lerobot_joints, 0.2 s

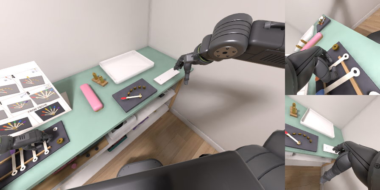R joints 144 70 -121 135 83 -75 64, 421 -238 1074, 0 0 -100, 100 0 0, 81, tips 13 -10 103, 18 89 104, 3 90 105, -11 90 102, -24 88 86. L joints 116 113 -130 112 109 -59 -64, 320 420 834, 0 -1 -100, -56 83 -1, 6, tips 14 -26 91, 15 -53 92, 6 -36 62, -9 -33 56, -18 -33 50. Torso joints 671. Base. Camera 127 -14 1336, 63 -12 -77, -18 -98 0
{"right_j1.pos": 143.8, "right_j2.pos": 70.4, "right_j3.pos": -121.2, "right_j4.pos": 135.1, "right_j5.pos": 83.0, "right_j6.pos": -75.2, "right_j7.pos": 64.1, "right_grip.pos": 100, "right_thumb_x.pos": 12.6, "right_thumb_y.pos": -10.4, "right_thumb_z.pos": 103.3, "right_index_x.pos": 17.7, "right_index_y.pos": 89.0, "right_index_z.pos": 104.3, "right_middle_x.pos": 3.3, "right_middle_y.pos": 89.6, "right_middle_z.pos": 105.3, "right_ring_x.pos": -10.5, "right_ring_y.pos": 89.9, "right_ring_z.pos": 102.2, "right_little_x.pos": -23.7, "right_little_y.pos": 87.8, "right_little_z.pos": 85.8, "left_j1.pos": 116.0, "left_j2.pos": 113.1, "left_j3.pos": -129.7, "left_j4.pos": 112.4, "left_j5.pos": 108.5, "left_j6.pos": -59.4, "left_j7.pos": -64.1, "left_grip.pos": 7, "left_thumb_x.pos": 14.3, "left_thumb_y.pos": -26.1, "left_thumb_z.pos": 90.6, "left_index_x.pos": 14.7, "left_index_y.pos": -53.2, "left_index_z.pos": 91.9, "left_middle_x.pos": 5.7, "left_middle_y.pos": -36.3, "left_middle_z.pos": 62.4, "left_ring_x.pos": -8.6, "left_ring_y.pos": -33.5, "left_ring_z.pos": 55.7, "left_little_x.pos": -18.2, "left_little_y.pos": -32.7, "left_little_z.pos": 50.1, "t1.pos": 670.5, "forward.pos": 0.0, "left.pos": 0.0, "turn_left.pos": 0.0}

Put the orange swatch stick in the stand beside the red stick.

{"right_j1.pos": 143.7, "right_j2.pos": 70.3, "right_j3.pos": -121.2, "right_j4.pos": 135.0, "right_j5.pos": 83.0, "right_j6.pos": -75.2, "right_j7.pos": 64.1, "right_grip.pos": 100, "right_thumb_x.pos": 12.5, "right_thumb_y.pos": -10.3, "right_thumb_z.pos": 103.3, "right_index_x.pos": 17.8, "right_index_y.pos": 89.0, "right_index_z.pos": 104.3, "right_middle_x.pos": 3.3, "right_middle_y.pos": 89.6, "right_middle_z.pos": 105.3, "right_ring_x.pos": -10.6, "right_ring_y.pos": 89.9, "right_ring_z.pos": 102.2, "right_little_x.pos": -23.7, "right_little_y.pos": 87.8, "right_little_z.pos": 85.8, "left_j1.pos": 116.0, "left_j2.pos": 113.1, "left_j3.pos": -129.7, "left_j4.pos": 112.4, "left_j5.pos": 108.5, "left_j6.pos": -59.4, "left_j7.pos": -64.1, "left_grip.pos": 3, "left_thumb_x.pos": 14.3, "left_thumb_y.pos": -29.1, "left_thumb_z.pos": 90.6, "left_index_x.pos": 14.7, "left_index_y.pos": -49.2, "left_index_z.pos": 91.9, "left_middle_x.pos": 5.6, "left_middle_y.pos": -36.2, "left_middle_z.pos": 61.7, "left_ring_x.pos": -8.6, "left_ring_y.pos": -33.4, "left_ring_z.pos": 55.7, "left_little_x.pos": -18.0, "left_little_y.pos": -32.7, "left_little_z.pos": 50.1, "t1.pos": 670.5, "forward.pos": -0.1, "left.pos": 0.0, "turn_left.pos": 0.0}
